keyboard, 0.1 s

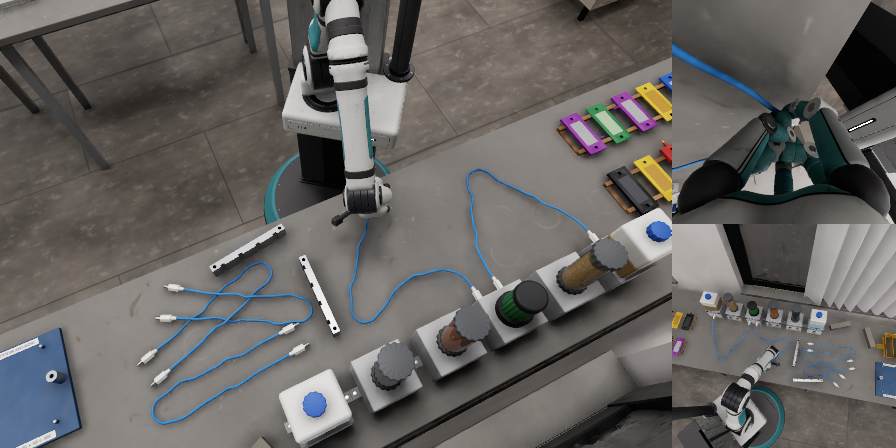R 102 1056 584, 18 87 46, 32 -50 81, 21, tips 0 24 108, 8 -1 142, -16 -18 81, 4 -7 126, -11 -2 145. Base. Camera 1097, 0 90 43, 100 0 0

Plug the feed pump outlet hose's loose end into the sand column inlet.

> d8 r8 s3 e4 z9
